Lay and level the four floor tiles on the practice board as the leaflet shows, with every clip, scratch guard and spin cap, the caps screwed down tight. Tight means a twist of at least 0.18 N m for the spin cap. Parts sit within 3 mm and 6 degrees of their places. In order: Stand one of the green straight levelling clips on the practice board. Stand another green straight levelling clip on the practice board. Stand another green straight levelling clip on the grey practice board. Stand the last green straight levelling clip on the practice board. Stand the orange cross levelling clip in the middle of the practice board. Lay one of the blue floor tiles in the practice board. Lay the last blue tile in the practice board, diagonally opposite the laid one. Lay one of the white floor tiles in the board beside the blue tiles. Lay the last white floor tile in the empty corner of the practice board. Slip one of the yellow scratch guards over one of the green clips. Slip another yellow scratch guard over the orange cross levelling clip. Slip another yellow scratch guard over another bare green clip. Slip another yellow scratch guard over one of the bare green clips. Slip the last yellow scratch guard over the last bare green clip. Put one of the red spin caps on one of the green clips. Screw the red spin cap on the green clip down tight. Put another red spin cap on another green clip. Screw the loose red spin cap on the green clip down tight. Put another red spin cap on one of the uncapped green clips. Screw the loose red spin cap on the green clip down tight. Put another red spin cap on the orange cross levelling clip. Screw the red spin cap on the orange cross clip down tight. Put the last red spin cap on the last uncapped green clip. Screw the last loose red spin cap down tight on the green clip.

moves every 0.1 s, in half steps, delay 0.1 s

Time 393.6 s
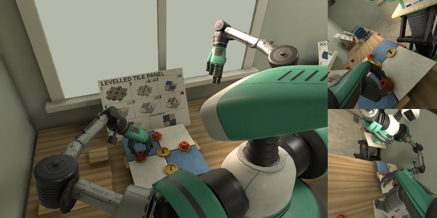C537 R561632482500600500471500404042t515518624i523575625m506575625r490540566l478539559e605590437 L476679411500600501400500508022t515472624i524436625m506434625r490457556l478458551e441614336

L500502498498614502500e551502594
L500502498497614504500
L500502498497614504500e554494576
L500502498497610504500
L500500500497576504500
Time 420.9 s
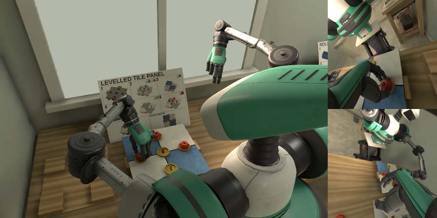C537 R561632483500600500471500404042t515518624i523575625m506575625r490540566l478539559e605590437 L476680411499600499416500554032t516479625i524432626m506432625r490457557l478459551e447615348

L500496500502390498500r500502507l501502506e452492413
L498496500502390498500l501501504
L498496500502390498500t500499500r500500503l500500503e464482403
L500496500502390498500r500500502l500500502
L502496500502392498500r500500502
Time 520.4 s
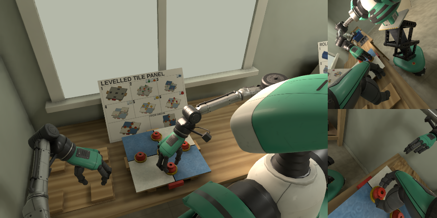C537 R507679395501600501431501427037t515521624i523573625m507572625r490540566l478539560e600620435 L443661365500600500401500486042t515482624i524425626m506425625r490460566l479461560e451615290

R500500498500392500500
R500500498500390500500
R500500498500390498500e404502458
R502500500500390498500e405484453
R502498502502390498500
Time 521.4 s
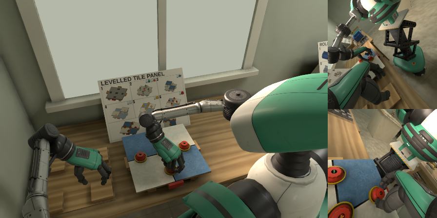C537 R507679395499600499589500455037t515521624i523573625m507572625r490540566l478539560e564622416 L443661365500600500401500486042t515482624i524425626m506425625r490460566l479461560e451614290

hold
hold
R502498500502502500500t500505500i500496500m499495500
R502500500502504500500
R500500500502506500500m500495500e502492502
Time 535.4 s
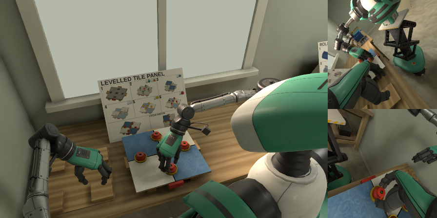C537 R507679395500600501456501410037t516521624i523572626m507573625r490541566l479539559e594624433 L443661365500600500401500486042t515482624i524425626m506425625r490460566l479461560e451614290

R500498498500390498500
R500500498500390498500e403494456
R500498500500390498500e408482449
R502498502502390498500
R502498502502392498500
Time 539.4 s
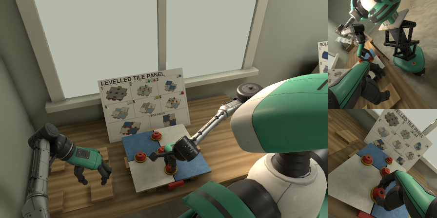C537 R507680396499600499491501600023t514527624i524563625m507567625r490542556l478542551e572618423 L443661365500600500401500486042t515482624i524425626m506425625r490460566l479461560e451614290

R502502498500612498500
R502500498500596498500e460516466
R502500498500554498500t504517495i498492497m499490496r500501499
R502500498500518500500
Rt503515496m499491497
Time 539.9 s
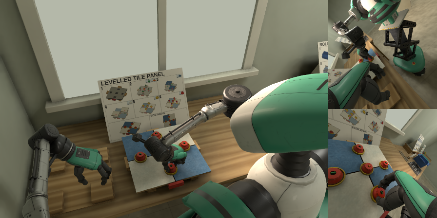C537 R507681396500600500561500580023t515527624i524563625m507566625r490543556l478542551e563618416 L443661365500600500401500486042t515482624i524425626m506425625r490460566l479461560e451614290

Rt501511497i499494498m500493497
Rm500493498
R500500500t500511497m500494498
R500500500500496500500t500505499i499498499m500498499
R500498498500492500500t501500500i500501500m500501500
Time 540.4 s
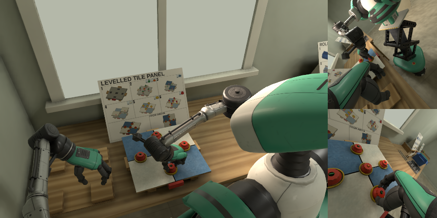C537 R507681396500600500561500580024t516526624i524563625m506566625r490543556l478542551e563618416 L443661365500600500401500486042t515482624i524425626m506425625r490460566l479461560e451614290

R500496498500480500500t500499500i500501500m500502500
R500492500498468500500t500498500i500501500m500502500
R500492500500442500500t500498500i500502500m500503500e520456514
R500494500500416502500t500496500i500505500m500505500r500500501e535432521
R500496500500400500500t499497500i500506500r500499502l500499501
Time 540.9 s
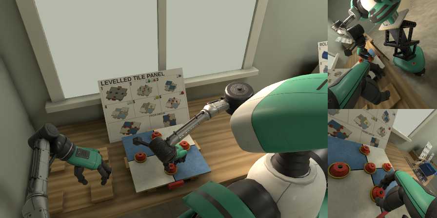C537 R507680396500600500530500595029t517524624i524566625m506569625r490543556l478542551e568609419 L443661365500600500401500486042t515482624i524425626m506425625r490460566l479461560e451614290

R500498500500398500500i500505500r500498506l501498505
R500498502500398500500r500499504l500498504
R500498502500398500500t499500500r500497504l501499506
R500498500500396500500r500498504
R500498498498396500500l501499504
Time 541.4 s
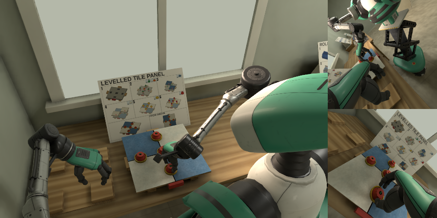C537 R507679396501600500441501581036t515521624i524572625m506572625r490540562l478539557e586604429 L443661365500600500401500486042t515482624i524425626m506425625r490460566l479461560e451614290

R500498500498398500500l500500502e582496527
R500498500498398500500r500501502l500500501
R500500500498406502500e557490511
R500500502498418502500
R500498502498426500500
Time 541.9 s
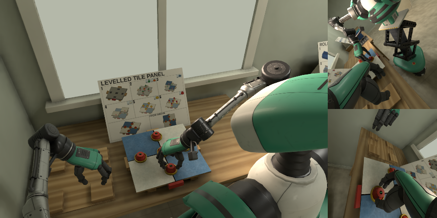C537 R507679395501600500400501504036t515521624i524572625m506572625r490540566l479539560e602601433 L443661365500600500401500486042t515482624i524425626m506425625r490460566l479461560e451614290

R500498502498430500500
R498498502498432502500e506544509
R498500500498430502500e507590516
R502502500498420500500e492608511
R504504501498408498500
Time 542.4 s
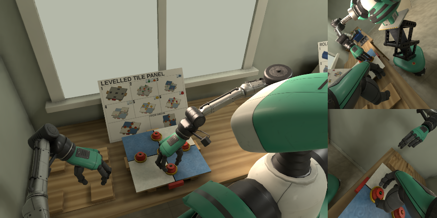C537 R507679395501600501418501443036t515521624i524572625m506572625r490540566l479539560e603616435 L443661365500600500401500486042t515482624i524425626m506425625r490460566l479461560e451615290

R502498500500400500500
R500498498500396500500
R500500498500396498500e414518471
R500500498498400498500
R500498498500432498500
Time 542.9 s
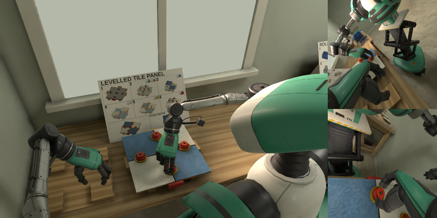C537 R507679395500600501493501400036t515521624i524572625m506572625r490540566l479539560e585625430 L443661365500600500401500486042t515482624i524425626m506425625r490460566l479461560e451614290

R500500498500472498500
hold
hold
R500502502502502500500t500503500i500498500m500499501
R498506502502504500500t500505500i500495500m500496501
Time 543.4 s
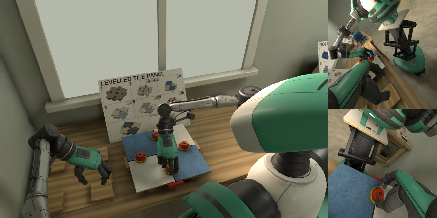C537 R507679395500600500514500401036t515521624i524572625m506572625r490540566l479539560e582626428 L443661365500600500401500486042t515482624i524425626m506425625r490460566l479461560e451614290

R500508500500506500500t500505500
R500508500500506500500t500505500i500495500m500494500
R500504500500508500500t500499500i500495500m500494500
R500500498500514500500t500499500i500495500m500494500e511494506
R500500498500534500500i500495500m500499499
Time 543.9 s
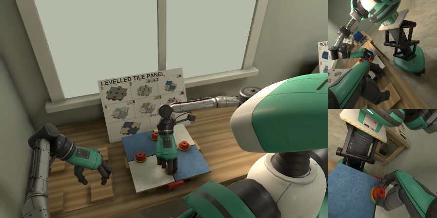C537 R507680395500600500508500400026t515524625i524565625m506566626r490540566l479539560e583626429 L443661365500600500401500486042t515482624i524425626m506425625r490460566l479461560e451614290

R500500500500554500500i500495500
R500500502500566500500i500497500e557492522
R500500502500568502500t501512497i499496498m500493498r500500499l500500499
R500500502500568502500t502521495i498492497m499489497r500500497l500500497
R500500502500564500500t503529490i497488495m499484494l501500497e546478513
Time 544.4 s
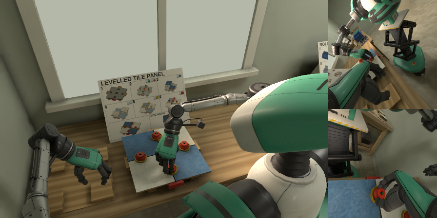C537 R507680395500600500458500409024t514525624i524561625m507566625r490540565l479539559e596624434 L443661365500600500401500486042t515482624i524425626m506425625r490460566l479461560e451614290

R500500502500540500500r500500497
Rt503527491i498487495r500500497l501501498
Rm500483493l500500498
R500502500r500500497l500500498
R500502500502502498500r500500497l500500498
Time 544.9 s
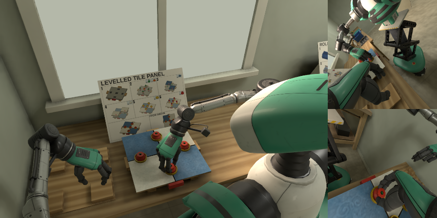C537 R507680395500600500438500422022t515526624i524561625m507566626r491540561l479540555e600621435 L443661365500600500401500486042t515482624i524425626m506425625r490460566l479461560e451615290

R500502500502514498500
R500502500500530498500r499501498l500501498
R500502502500548500500
R500502502502562500500
R500502502502566498500t504527491r500501499l500501499e511450498
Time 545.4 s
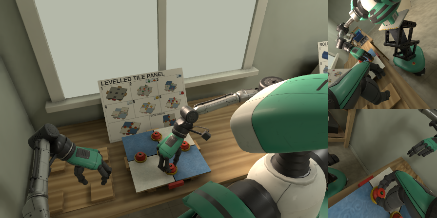C537 R506680395500600500420500440022t514526624i524561625m507566625r490541557l479541552e604617436 L443661365500600500401500486042t515482624i524425626m506425625r490460566l479461560e451615290

R500502502500564498500
R500500502500540500500
R500500502500516500500r500501499
hold
R500500500
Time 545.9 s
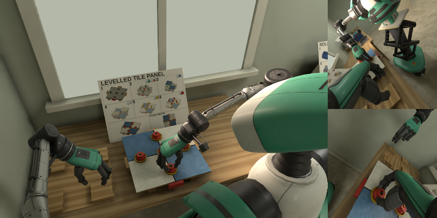C537 R506680395500600500404500473022t515526624i524561625m507566625r490542556l478542551e605611435 L443661365500600500401500486042t515482624i524425626m506425625r490460566l479461560e451614290

hold
R502500500500502498500
R502502500500514498500
R502502500500530498500
R502502500500548498500
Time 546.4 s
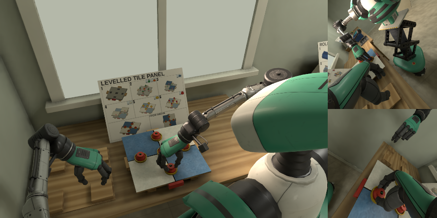C537 R506680395500600500402500479022t515526624i524561625m507566625r490542556l478542551e605611435 L443661365500600500401500486042t515482624i524425626m506425625r490460566l479461560e451614290

R502502500500560498500e484498499
R500502502500568498500
R500502502500564498500
R502500500500542500500
hold
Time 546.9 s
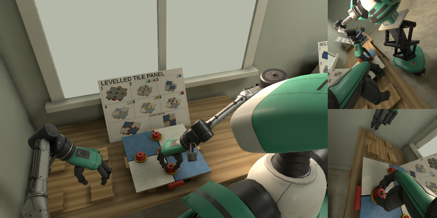C537 R506680395500600500405500530022t515526624i524561625m507566625r490542556l478542551e599612434 L443661365500600500401500486042t515482624i524425626m506425625r490460566l479461560e451614290

hold
hold
R502500500498516498500
R500500500498532498500e476498495
R500502500500546498500
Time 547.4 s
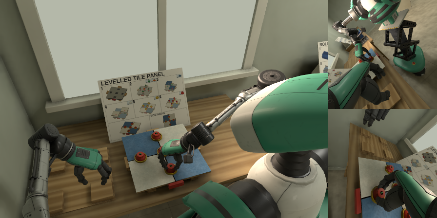C537 R506680395500600500409500540022t515526624i524561625m507566625r490542556l478542551e597612434 L443661365500600500401500486042t515482624i524425626m506425625r490460566l479461560e451614290

R502502500500556498500
R502500500498560500500e449504482
R502500498498558500500
R502500498500538498500
Rt506527491i497489496m498482492r500501500
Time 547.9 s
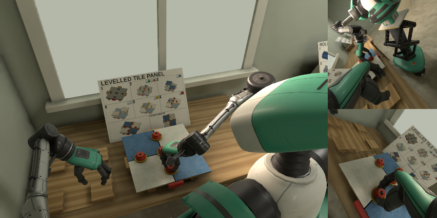C537 R506680395499600500438500578022t513526624i524560625m508566626r490542556l478542551e585613430 L443661365500600500401500486042t515482624i524425626m506425625r490460566l479461560e451614290

hold
hold
R504502501498514500500
R504502501498530500500t503525492
R504502501498542498500
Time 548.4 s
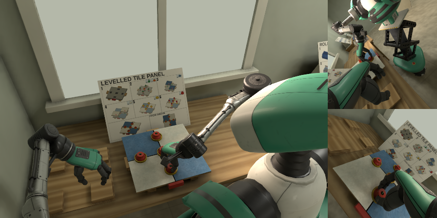C537 R506680395499600500445500584020t516528624i523560625m508566626r490543556l478542551e583614429 L443661365500600500401500486042t515482624i524425626m506425625r490460566l479461560e451614290

R506502501498548498500e465510483
R506502501498552500500
R508502502500550498500t504524492m497480492
R510502500498534498500
R510502500498514498500
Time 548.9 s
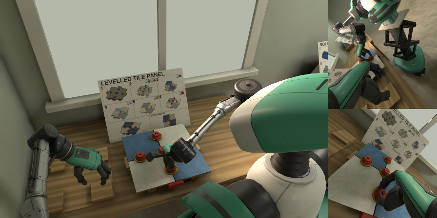C537 R505680395499600500484500599020t513528624i523559625m507566626r490543556l478542551e574617424 L443661365500600500401500486042t515482624i524425626m506425625r490460566l479461560e451614290

Rt508524492i499491497
R510502500
R504498499500500500500
hold
hold
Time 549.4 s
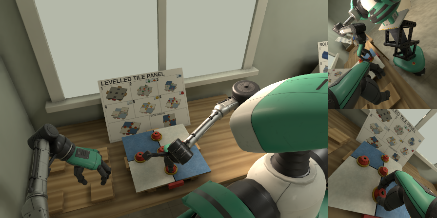C537 R505680395499600501486499599019t513528624i524559625m506566626r490543556l478542551e574618424 L443661365500600500401500486042t515482624i524425626m506425625r490460566l479461560e451614290

hold
R502498498500500500500
hold
Rt509524492m499480491
hold
Rt508523492m499481491
R504500501496496497500t504511497i499496498m500491496
R508500502496488497500t499500500i500501500m501500500
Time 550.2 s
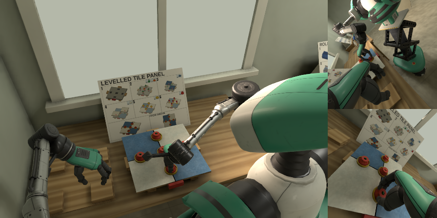C537 R505680395499600501485499599019t513528624i524558625m506566626r490543556l478542551e574617424 L443661365500600500401500486042t515482624i524425626m506425625r490460566l479461560e451614290

R508500502496478497500t500499500m500501500
R506500501498468500500t500499500i500501500m499502500
R506486501498466500500t499498500i500501500m499502500
R504464499500472500500t499497499i499502499m500504500
R502444500500480500500t500492500i499512500m500508500r500498504l500499503
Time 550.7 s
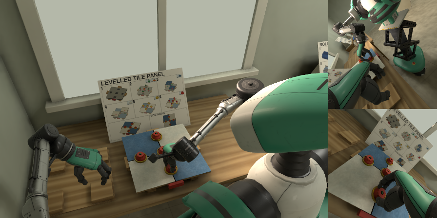C537 R506679395500600500464501593026t514525624i525563626m506569625r490543556l478542551e580615428 L443661365500600500401500486042t515482624i524425626m506425625r490460566l479461560e451614290

R500436500t501492500i499514500r500499504e515466505
R498452498t502495501i500510501m500504500r500497504l501497504e504470499
R498478500t501499500r500499505l501498503
R500494500r500499505l501499503
hold
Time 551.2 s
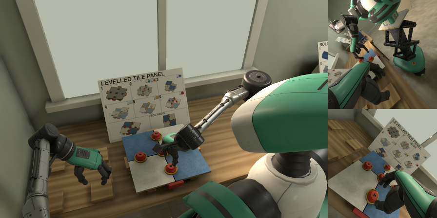C537 R506668395500600500458500591043t515518624i524575626m506576625r490540563l479539556e582609428 L443661365500600500401500486042t515482624i524425626m506425625r490460566l479461560e451614290

Rl500500502
R508494510r500500501
R522486523l500500502
R541474541r500500501
R557466554
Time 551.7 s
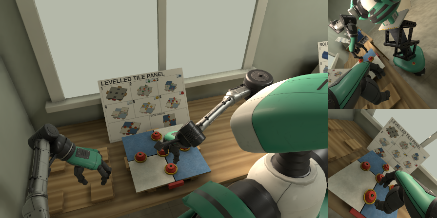C537 R509666398500600500458500591042t515518624i524575626m506576625r490540565l479539559e588608431 L443661365500600500401500486042t515482624i524425626m506425625r490460566l479461560e451614290

R563460564
R564460566e600484520
R564460566e600484512
R565458564e601490506
R564460566e598498499
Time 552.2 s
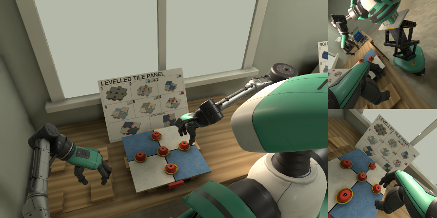C537 R526656415500600500458500591042t515518624i524575626m506576625r490540566l479539560e614605435 L443661365500600500401500486042t515482624i524425626m506425625r490460566l479461560e451615290

R564460566e599498493
R558464556e582498488
R546472544e564498488
R527482528e538500491
R512492513
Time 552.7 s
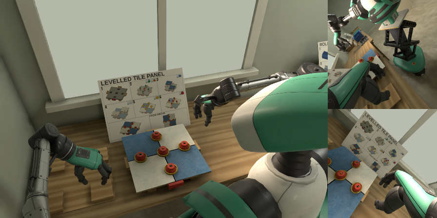C537 R540647430500600500458500591042t515518624i524575626m506576625r490540566l479539560e633605433 L444661365500600500401500486042t515482624i524425626m506425625r490460566l479461560e451614290

hold
hold
hold
hold
hold
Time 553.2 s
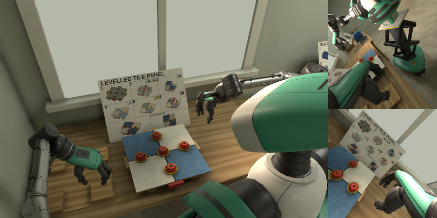C537 R541646431500600500458500591042t515518624i524575626m506576625r490540566l479539560e633605433 L443661365500600500401500486042t515482624i524425626m506425625r490460566l479461560e451614290

hold
hold
hold
hold
hold
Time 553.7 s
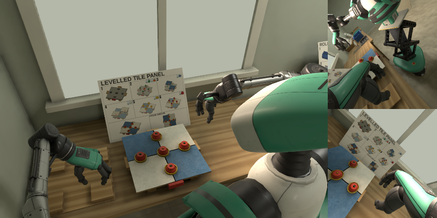C537 R541646431500600500458500591042t515518624i524575626m506576625r490540566l479539560e633605433 L443661365500600500401500486042t515482624i524425626m506425625r490460566l479461560e451614290

done
